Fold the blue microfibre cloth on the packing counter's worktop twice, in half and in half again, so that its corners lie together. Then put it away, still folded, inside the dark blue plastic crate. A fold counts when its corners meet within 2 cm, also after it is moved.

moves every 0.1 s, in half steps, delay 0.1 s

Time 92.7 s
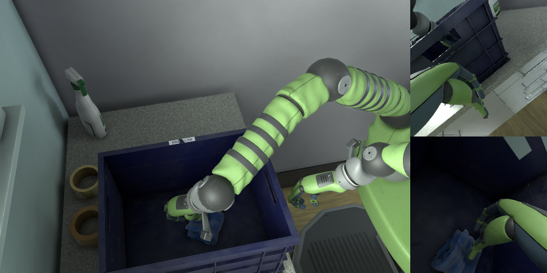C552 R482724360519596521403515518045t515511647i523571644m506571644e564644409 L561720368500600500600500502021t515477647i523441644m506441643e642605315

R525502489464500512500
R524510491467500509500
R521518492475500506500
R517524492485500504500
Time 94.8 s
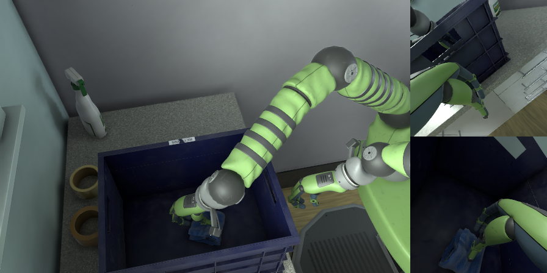C552 R485723358517597516403514518045t515511647i523571644m506571644e566639412 L561720368500600500600500502021t515477647i523441644m506441643e642605315

R494498508
hold
hold
hold
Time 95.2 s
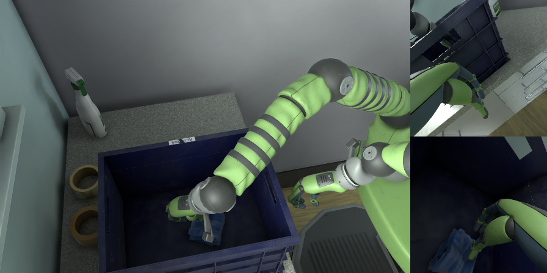C552 R483723360520595524403516518045t515511647i523571644m506571644e565643408 L561720368500600500600500502021t515477647i523441644m506441643e642605315

R500486504489504504500
R499476506478508505500
R498464510468510508500
R500464511464510508500
R498464510463508509500
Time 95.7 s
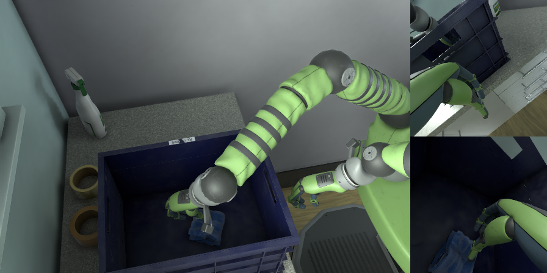C552 R482720361518597514403515520045t515511647i523571644m506571644e566639413 L561720368500600500600500502021t515477647i523441644m506441643e642605315

R499468508465508509500
R500476504478506505500
hold
hold
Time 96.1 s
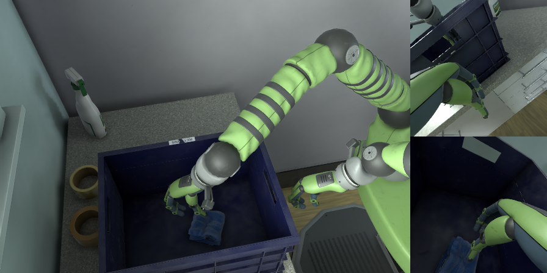C552 R481715361513599493403514522045t515511647i523571644m506571644e569633423 L561720369500600500600500502021t515477647i523441644m506441643e642605315

hold
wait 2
R510514493500496500500
R516528483499494497500
R525544474501490494500
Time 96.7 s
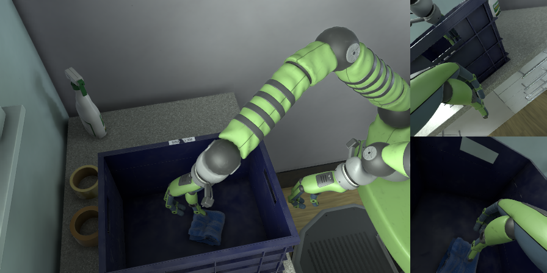C552 R482715361513599492403514522045t515511647i523571644m506571644e569633423 L561720369500600500600500502021t515477647i523441644m506441643e642605315

R527548470501490492500
R524548476501492494500e483520490
R519542482500494496500
R514538489
